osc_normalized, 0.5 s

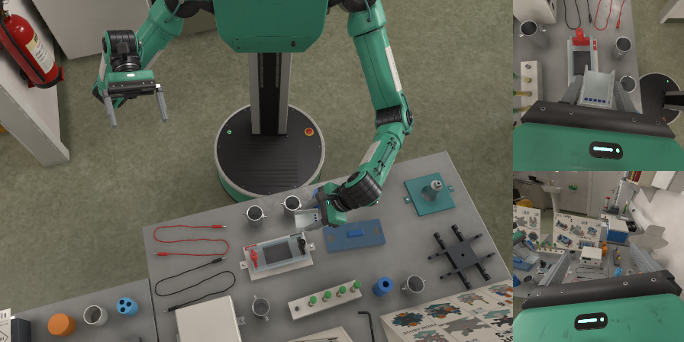R 528 -318 474, 93 29 -21, 35 -88 32, 110. L 669 107 177, 9 -61 -79, -100 -7 -5, 55. Camera 1096 -9 1361, -44 -2 -90, -1 100 -2

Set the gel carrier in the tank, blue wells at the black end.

[0.000, -0.005, -0.001, 0.000, 0.000, 0.000, -1.00, 0.337, -0.461, -0.295, 0.047, -0.044, 0.253, 0.05]
